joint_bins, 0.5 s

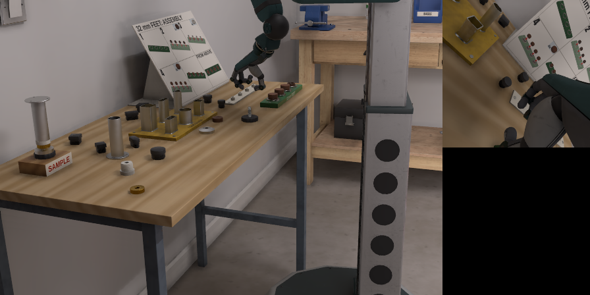R joints 37 76 134 -67 -19, 307 -183 57, -9 -18 -98, 93 -38 -2, 23, tips 17 21 106, 17 73 107, 6 44 75. Torso joints 881. Base. Camera 8 1684 504, 20 -93 -32, -98 -20 -4

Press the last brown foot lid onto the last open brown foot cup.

77 133 129 115 103 59 128 128 128 128 128 128 128 128 128 128 128 128 128
